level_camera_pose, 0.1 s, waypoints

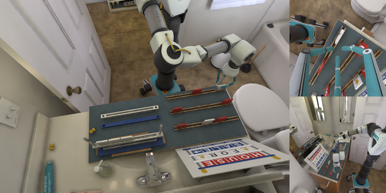R 423 833 513, 0 100 1, 16 1 -99, 28, tips 0 -20 199, 18 10 199, -18 10 200. Base. Camera 945, -4 88 47, 100 5 0
R606708378500600501516501401028t500500500i500500500m500500500 B500500500

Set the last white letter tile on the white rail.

R615711383500600502516502401027i499499500 B500501500
